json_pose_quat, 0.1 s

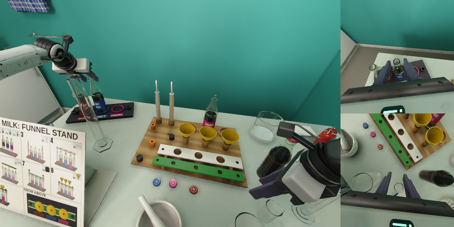R 384 -189 121, 18 20 -96, 74 -67 0, 42. L 724 551 223, 68 20 -70, 28 -96 0, 46. Base. Head 12 38. Camera 155 18 524, 77 16 -62, 21 -98 0
{"right": {"position": [0.384, -0.189, 0.121], "rotation": [0.054, -0.906, -0.401, -0.123], "gripper": 0.042}, "left": {"position": [0.724, 0.551, 0.223], "rotation": [0.057, -0.913, -0.131, -0.381], "gripper": 0.046}, "base": [0.000, 0.000, 0.000], "head": [0.210, 0.662]}

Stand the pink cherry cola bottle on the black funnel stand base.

{"right": {"position": [0.384, -0.189, 0.122]}, "left": {"position": [0.703, 0.540, 0.247], "rotation": [0.052, -0.921, -0.124, -0.366], "gripper": 0.056}}
